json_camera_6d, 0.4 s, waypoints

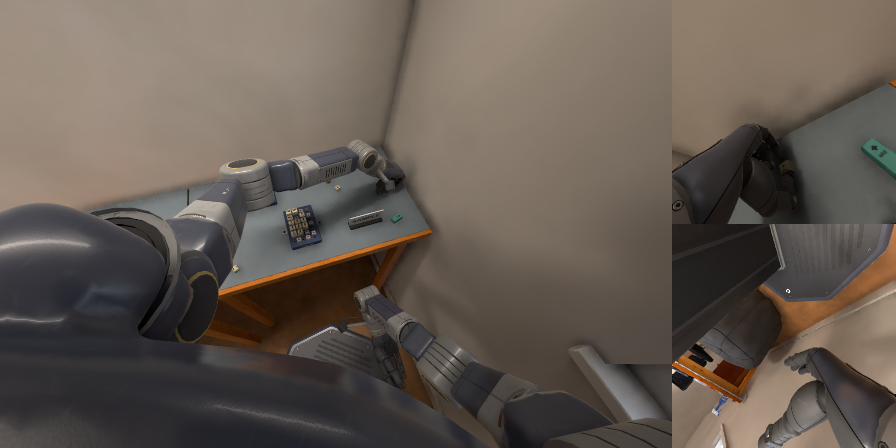R 166 445 644, 34 63 -70, 12 71 70, 96, tips 15 -12 123, 21 106 124, 4 106 125, -13 107 122, -28 104 102. L 184 -121 813, 5 49 87, -87 45 -20, 15, tips 17 -26 107, 17 -68 108, 6 -43 74, -10 -40 66, -21 -39 59. Base. Camera 1437, 0 -52 -86
{"right": {"position": [0.166, 0.445, 0.644], "rotation": [-0.934, 0.316, -0.164, 0.116, 0.705, 0.700], "gripper": 0.096, "thumb": [0.015, -0.012, 0.123], "index": [0.021, 0.106, 0.124], "middle": [0.004, 0.106, 0.125], "ring": [-0.013, 0.107, 0.122], "little": [-0.028, 0.104, 0.102]}, "left": {"position": [0.184, -0.121, 0.813], "rotation": [0.489, 0.748, -0.448, -0.871, 0.450, -0.200], "gripper": 0.015, "thumb": [0.017, -0.026, 0.107], "index": [0.017, -0.068, 0.108], "middle": [0.006, -0.043, 0.074], "ring": [-0.010, -0.040, 0.066], "little": [-0.021, -0.039, 0.059]}, "base": [0.000, 0.000, 0.000]}

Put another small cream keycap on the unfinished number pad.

{"right": {"position": [0.166, 0.445, 0.643], "rotation": [-0.933, 0.318, -0.169, 0.112, 0.701, 0.705], "gripper": 0.096, "thumb": [0.015, -0.012, 0.123], "index": [0.021, 0.106, 0.124], "middle": [0.004, 0.106, 0.125], "ring": [-0.013, 0.107, 0.122], "little": [-0.028, 0.104, 0.102]}, "left": {"position": [0.184, -0.120, 0.814], "rotation": [0.489, 0.749, -0.448, -0.871, 0.449, -0.200], "gripper": 0.010, "thumb": [0.018, -0.029, 0.107], "index": [0.018, -0.061, 0.108], "middle": [0.006, -0.043, 0.074], "ring": [-0.010, -0.040, 0.066], "little": [-0.021, -0.039, 0.059]}, "base": [0.000, 0.000, 0.000]}
